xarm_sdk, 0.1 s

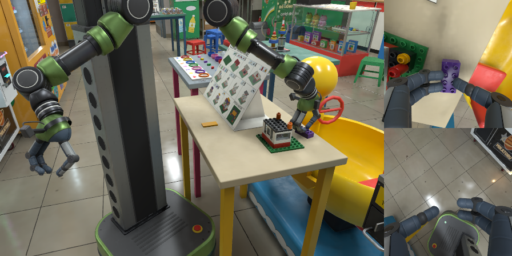R 189 -381 120, 24 -35 -91, -86 -51 -4, 30, tips 0 -24 130, 12 23 131, -12 23 131. L 429 452 21, 0 0 -100, 25 97 0, 14, tips 0 16 129, 12 -15 131, -12 -15 131. Base. Camera 861 -494 542, -67 58 -46, 67 74 -3
right.set_servo_cartesian([189.0, -380.8, 119.8, -177.6, -24.9, -60.4])
right.set_gripper_position(199)
right.move_thumb(0.0, -23.6, 129.8)
right.move_index(11.5, 23.2, 130.9)
right.move_middle(-11.5, 22.9, 131.0)
left.set_servo_cartesian([428.6, 452.1, 21.1, -179.9, 0.0, 165.7])
left.set_gripper_position(97)
left.move_thumb(0.0, 16.5, 129.5)
left.move_index(11.5, -15.0, 130.9)
left.move_middle(-11.5, -15.1, 130.7)
base.move(0.0, 0.0, 0.0)

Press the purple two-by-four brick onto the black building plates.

right.set_servo_cartesian([188.7, -380.8, 119.9, -177.6, -24.9, -60.4])
right.set_gripper_position(203)
right.move_thumb(0.0, -23.7, 129.8)
right.move_index(11.5, 23.3, 130.9)
right.move_middle(-11.5, 23.3, 131.3)
left.set_servo_cartesian([428.6, 452.2, 21.3, -179.9, 0.0, 165.6])
left.set_gripper_position(0)
left.move_thumb(0.0, 4.4, 122.0)
left.move_index(11.5, -6.1, 126.3)
left.move_middle(-11.5, -6.1, 126.1)
